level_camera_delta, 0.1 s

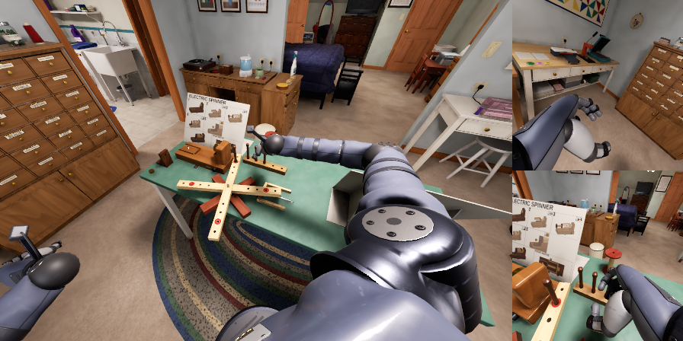R -2 513 628, -48 85 21, 35 -4 94, 15, tips 17 26 107, 17 68 108, 6 44 74, -10 40 66, -21 39 60. L -608 503 179, -48 57 66, 81 0 59, 49, tips 15 -15 124, 24 -78 126, 6 -78 125, -10 -40 66, -21 -39 59. Base. Head -36 45. Camera 662, 0 71 71, 100 0 0

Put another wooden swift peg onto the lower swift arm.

R546499494502491510500t500499500i500500500m500500500r500500500l500500499 L499500500500500500499t500500500i500500500m500500500r500500500l501500500 B500500500 E501500
